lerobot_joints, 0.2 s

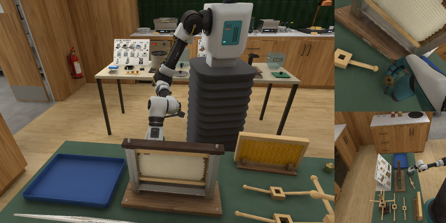R joints -7 28 104 16 -60 21, 419 -386 29, 0 0 -100, 98 -20 0, 22, tips 15 30 123, 24 68 125, 6 67 125, -10 43 56, -22 42 51. Torso joints 414. Base. Camera 1013 -397 599, -86 7 -50, 9 100 -2
{"j1.pos": -7.0, "j2.pos": 28.2, "j3.pos": 103.7, "j4.pos": 15.5, "j5.pos": -59.8, "j6.pos": 21.1, "grip.pos": 23, "thumb_x.pos": 14.9, "thumb_y.pos": 29.9, "thumb_z.pos": 123.5, "index_x.pos": 24.1, "index_y.pos": 67.7, "index_z.pos": 124.9, "middle_x.pos": 5.6, "middle_y.pos": 66.8, "middle_z.pos": 124.6, "ring_x.pos": -9.9, "ring_y.pos": 43.0, "ring_z.pos": 55.8, "little_x.pos": -22.3, "little_y.pos": 41.5, "little_z.pos": 50.6, "t1.pos": 414.4, "forward.pos": 0.0, "left.pos": 0.0, "turn_left.pos": 0.0}

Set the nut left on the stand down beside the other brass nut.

{"j1.pos": -6.9, "j2.pos": 27.0, "j3.pos": 101.7, "j4.pos": 14.8, "j5.pos": -57.8, "j6.pos": 20.4, "grip.pos": 8, "thumb_x.pos": 16.9, "thumb_y.pos": 40.9, "thumb_z.pos": 120.4, "index_x.pos": 22.8, "index_y.pos": 60.1, "index_z.pos": 123.0, "middle_x.pos": 5.9, "middle_y.pos": 63.0, "middle_z.pos": 123.3, "ring_x.pos": -10.0, "ring_y.pos": 43.1, "ring_z.pos": 55.7, "little_x.pos": -22.0, "little_y.pos": 41.5, "little_z.pos": 50.5, "t1.pos": 414.5, "forward.pos": 0.0, "left.pos": 0.1, "turn_left.pos": 0.0}
